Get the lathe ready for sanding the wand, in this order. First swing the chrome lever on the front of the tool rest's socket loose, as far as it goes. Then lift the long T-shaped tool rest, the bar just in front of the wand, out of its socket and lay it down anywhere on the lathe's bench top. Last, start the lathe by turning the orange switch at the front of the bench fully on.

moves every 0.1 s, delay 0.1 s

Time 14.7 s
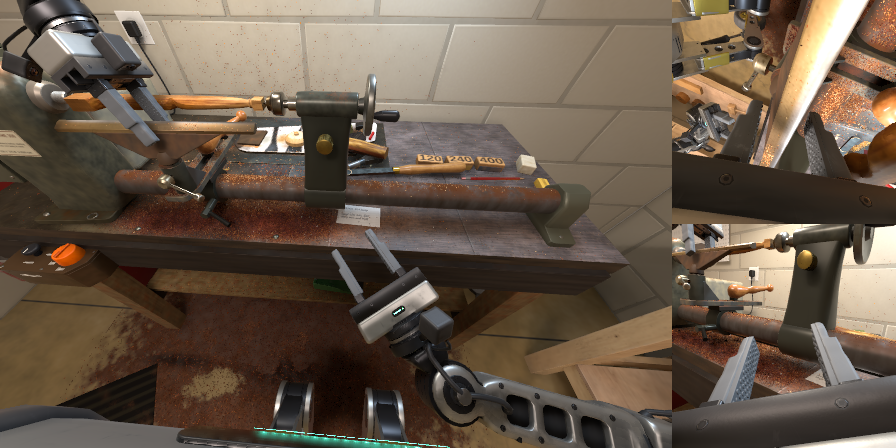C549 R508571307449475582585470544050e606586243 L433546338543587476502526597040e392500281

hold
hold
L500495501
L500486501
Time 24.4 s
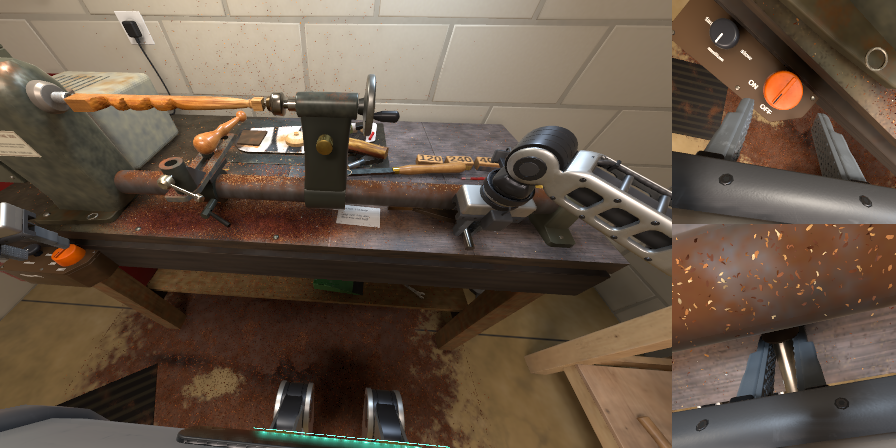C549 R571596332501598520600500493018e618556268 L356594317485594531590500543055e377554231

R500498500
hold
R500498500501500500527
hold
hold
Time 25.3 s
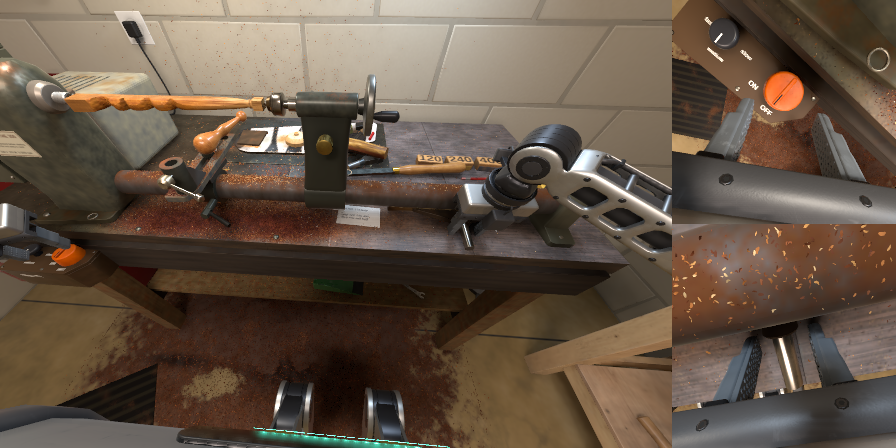C549 R571594331501598521600500493045e618556268 L355595318485594531590500543055e377554231

R500473487501500499500 L497515504
R501468482503500499500 L497514504
R501467476505500500500 L497513504
R502467474506500500500 L498512504
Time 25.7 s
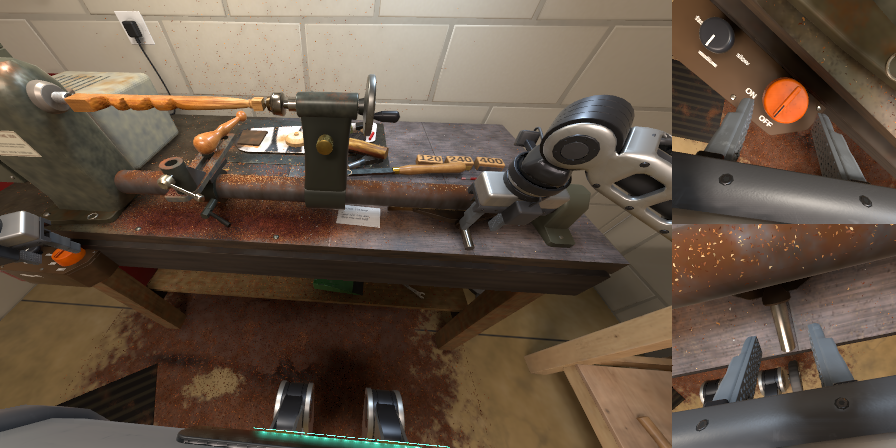C549 R571582325502597524600500493045e621552266 L354602320485594531590500543055e377554232

R502470474506500500500 L498511503
R502475479505500500500 L499508503
R502482485504500499500
R501490491
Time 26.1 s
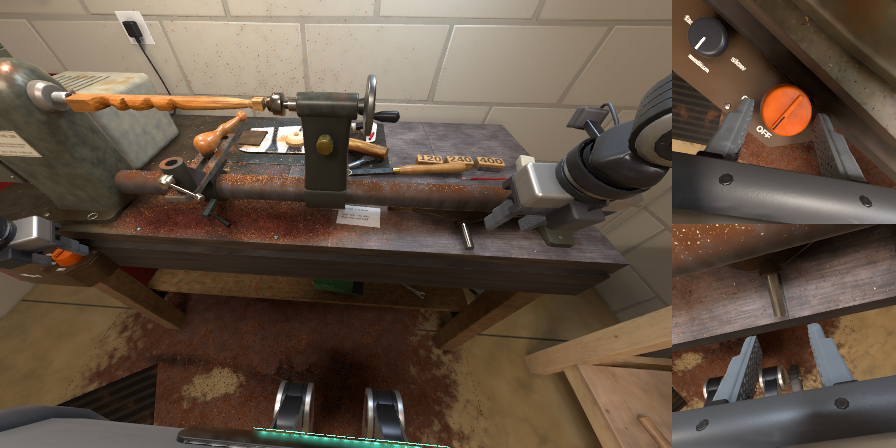C549 R572569314502594533600500493045e626545259 L353606321485594531590500543055e377554234

R500496496
hold
hold
hold
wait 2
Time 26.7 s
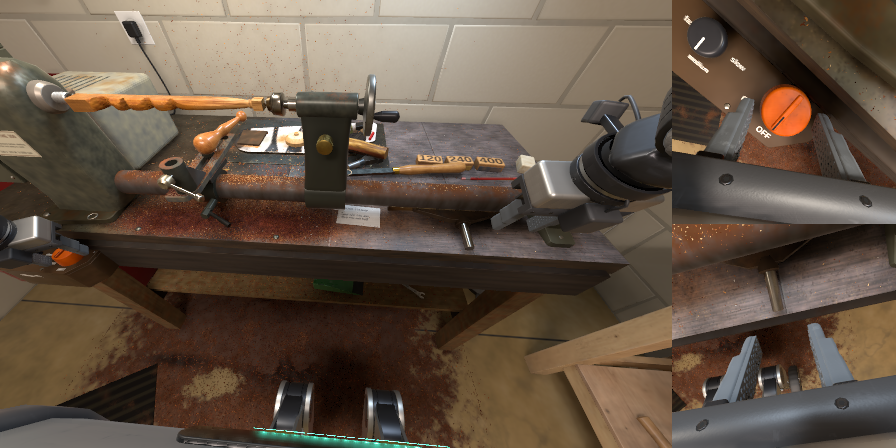C549 R572568313503594534600500493045e627543258 L353606321485594531590500543055e377554234

R500502501
hold
hold
hold
L500500500500500500460
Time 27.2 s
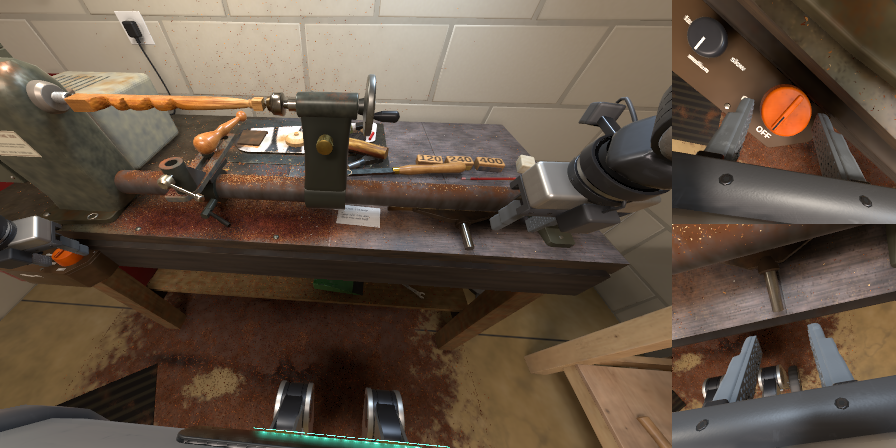C549 R572568313503594534600500493045e627544258 L353606321485594531590500543055e377554234

L500500500500500500460
L499500500500500500460
L499500500500500500490
L499500500500502500490
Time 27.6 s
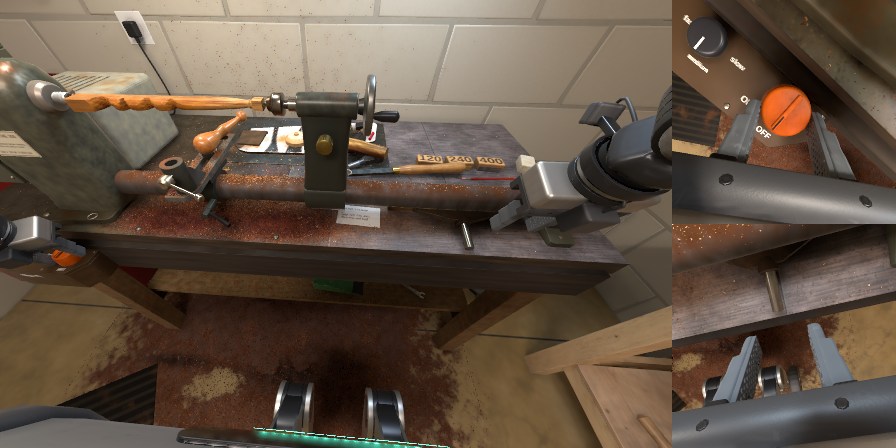C549 R572568313503594534600500493045e627544258 L353606321485594531590500543044e377554234

R500500500 L499500500500505500490
L499500500500508500500
L499500500500513500500
L498500500500517500500
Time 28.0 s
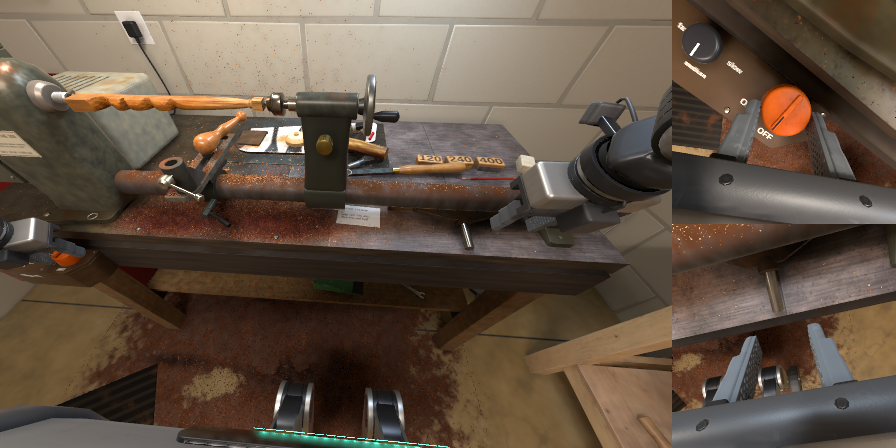C549 R572568313503594534600500493045e627544257 L353606321489594532594500534044e377554233

L498500500500519500500
L498500500500519500500
L498500500501519500500
L498500500501519500500
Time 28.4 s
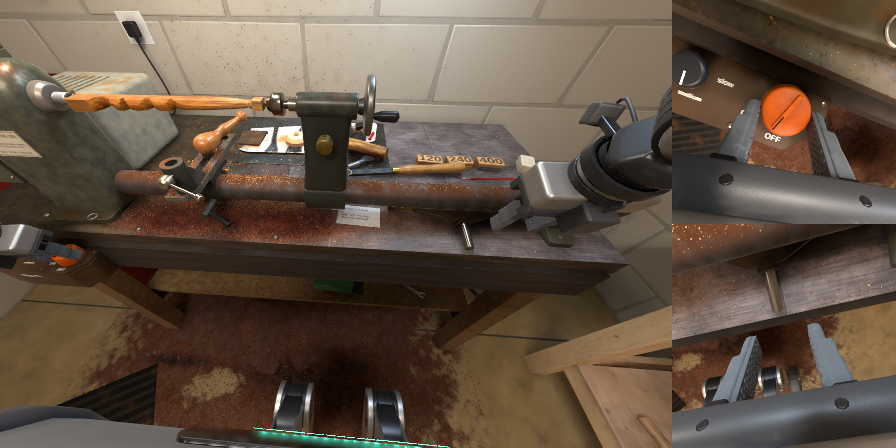C549 R572568313503594534600500493045e627544257 L353606321498594534600500506044e376553234

L498500500500518500500
L499500500500518500500
R500500500 L499500500500519501500
L499500500500519501500
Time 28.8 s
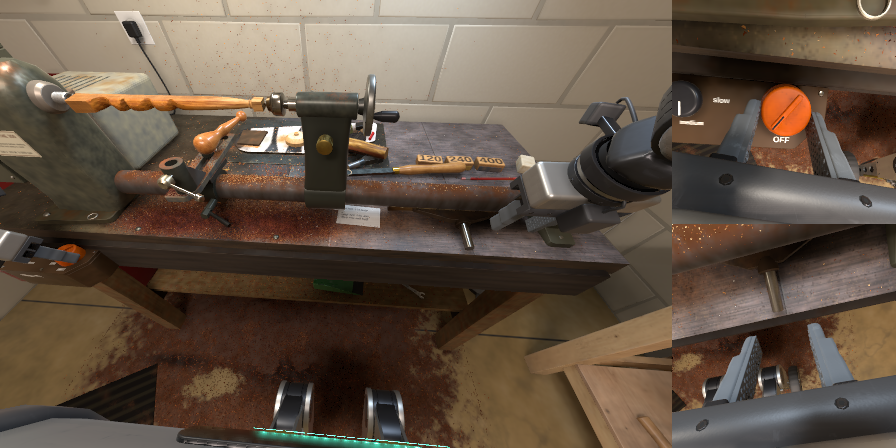C549 R572568313503594534600500493045e627544257 L353606321508594534597500477044e376552235

L499500501499519501500
L499500501499519501500
L499500501500518500500
L499500501500515500500
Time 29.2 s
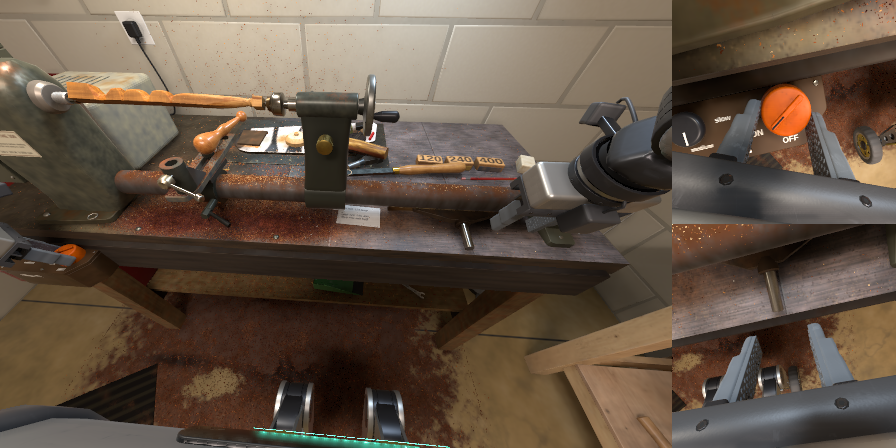C549 R572568313503594534600500493045e627543257 L352606321517594529586500450044e375549240

L499500501500511500500
L499500500500507500500
hold
hold
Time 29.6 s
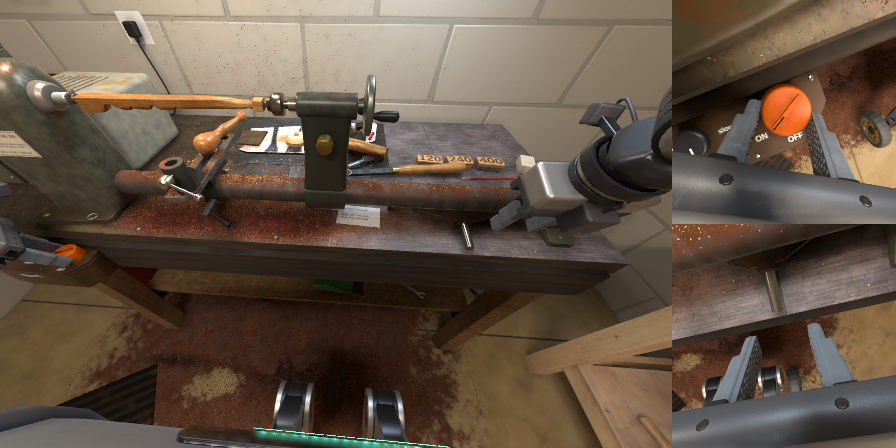C549 R572568313503594534600500493045e627544257 L352606321522594527579499438044e374546243

hold
hold
hold
L500501500500501501510
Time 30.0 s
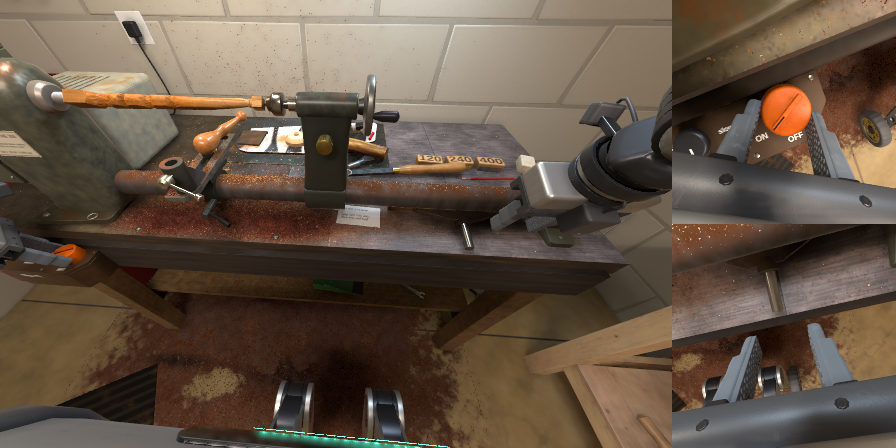C549 R572568313503594534600500493045e627543257 L352606321522594527579499438044e374546244

hold
hold
hold
L499497499
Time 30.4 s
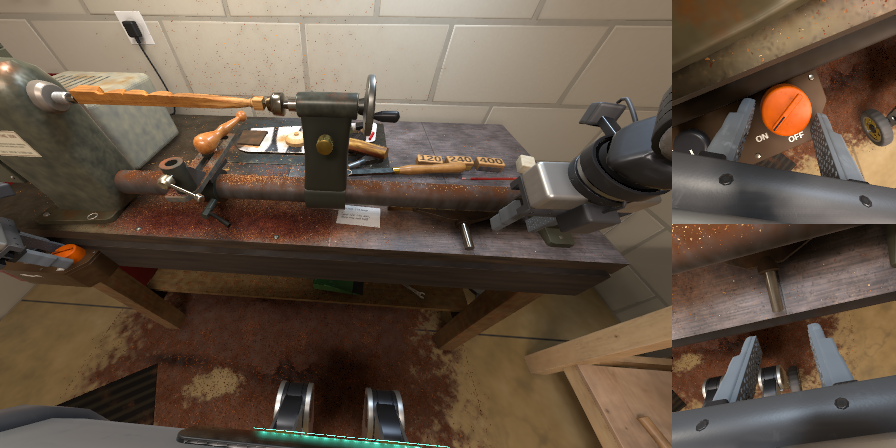C549 R572568313503594534600500493045e627543257 L352606321521594526578500438054e374546244

L498491496
L499484493
L501478490500498500500
L502472486500495500500
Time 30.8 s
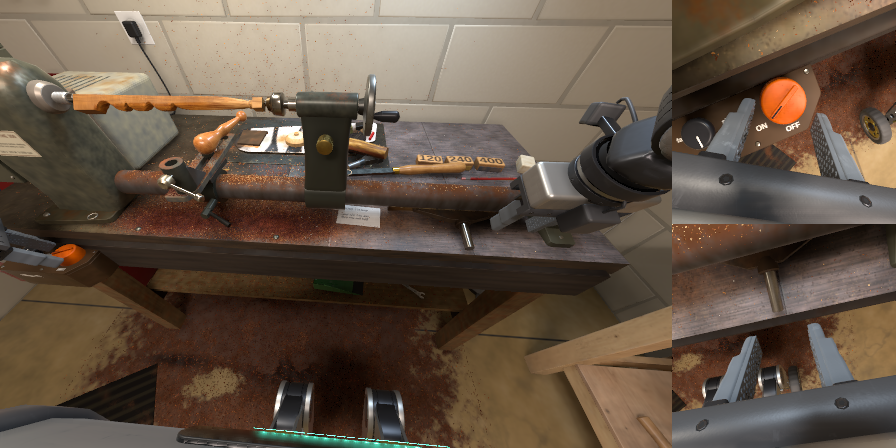C549 R572568313503594534600500493045e627543257 L352600319521594527578500438054e374546242

L505467482500491500500
L507466480500488500500
L507468480500487499500
L506473483499489499500
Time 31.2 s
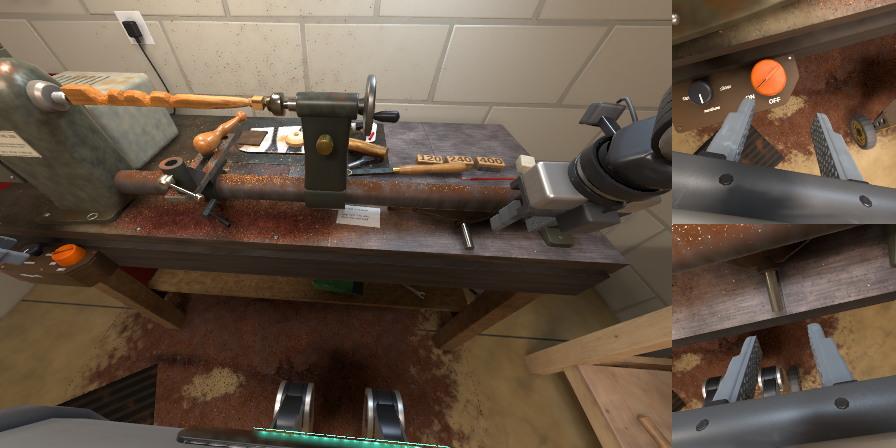C549 R572568313503594534600500493045e627544257 L354586311517594530587501450054e376552233

L504480488499492500500
L503488493500496500500
hold
L501499500
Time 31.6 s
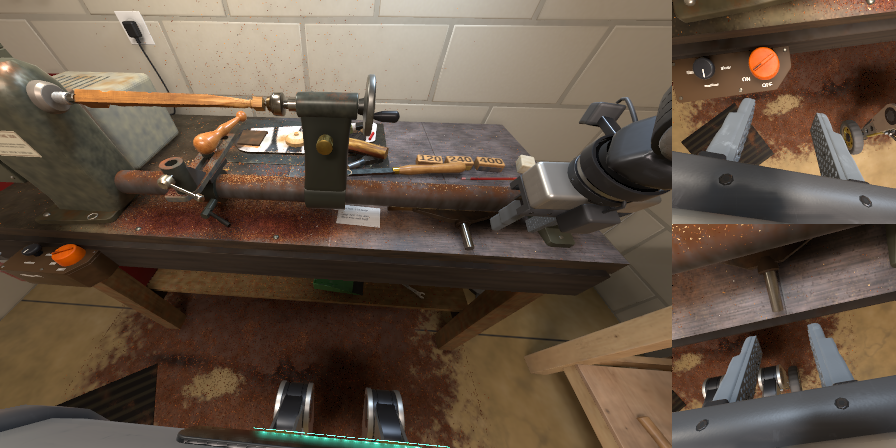C549 R572568313503594534600500493045e627544257 L355578306513594532591501460054e377554229

hold
hold
hold
L500500500500499500500
